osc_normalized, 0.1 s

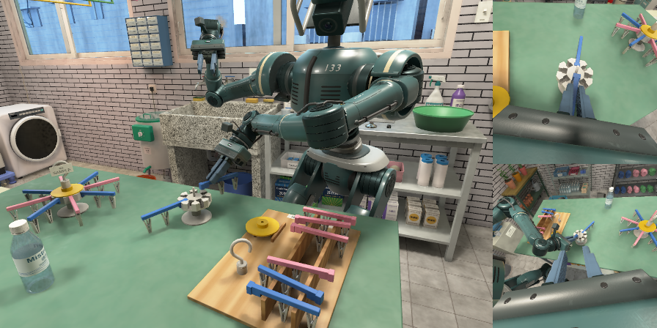R 310 -289 391, 56 56 -61, 71 -71 0, 30. L 448 -105 106, 76 -8 -64, -11 -99 0, 9. Base. Camera 896 559 462, -61 -70 -37, -74 67 -4

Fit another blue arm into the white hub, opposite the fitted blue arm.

[0.000, 0.000, 0.000, 0.000, 0.000, 0.000, 0.45, -0.003, 0.000, -0.004, 0.000, 0.000, 0.000, 1.00, 0.000, 0.000, 0.000]
